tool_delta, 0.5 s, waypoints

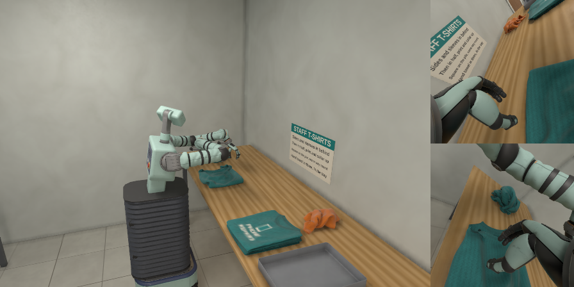R -94 808 2054, 0 100 0, 30 0 95, 40, tips 13 13 105, 18 65 106, 4 65 105. L 134 807 2125, 0 100 0, -89 0 46, 39, tips 13 -13 105, 18 -65 105, 3 -65 105. Base. Camera 960, 0 31 95, 100 1 0

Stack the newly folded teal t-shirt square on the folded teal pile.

R499499500500501501500t500500500 L501499500499500500500t500500500i500500500m500500500 B491523460
